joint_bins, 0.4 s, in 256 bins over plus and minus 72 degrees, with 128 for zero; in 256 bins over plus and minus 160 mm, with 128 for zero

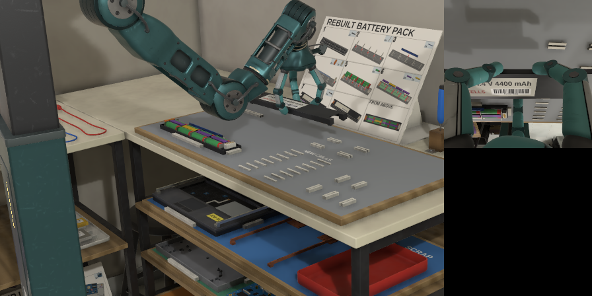R joints -7 39 95 38 -107 133, 564 128 106, 6 1 -100, -29 -96 -2, 62, tips 0 -35 150, 29 17 150, -43 25 153. Torso joints 630. Base. Camera -285 -1431 594, 36 88 -32, 92 -39 -6

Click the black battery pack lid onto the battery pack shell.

109 112 159 118 125 148 80 128 128 128 128 128 128 128 128 128 128 128 128 128
